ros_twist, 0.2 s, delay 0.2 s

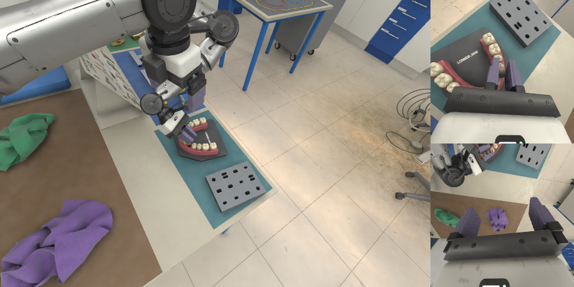R 519 39 400, 2 11 -99, 100 8 3, 94. L 472 135 99, 78 26 -58, 32 -95 0, 15. Base. Camera 761 -172 676, -29 50 -82, 75 65 13

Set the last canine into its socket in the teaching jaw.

right_twist: {linear: {x: 0.000, y: 0.000, z: 0.000}, angular: {x: 0.00, y: 0.00, z: 0.00}}
right_gripper: {position: 0.094}
left_twist: {linear: {x: 0.001, y: 0.001, z: -0.025}, angular: {x: 0.00, y: 0.00, z: 0.00}}
left_gripper: {position: 0.000}
cmd_vel: {linear: {x: 0.000, y: 0.000}, angular: {z: 0.00}}
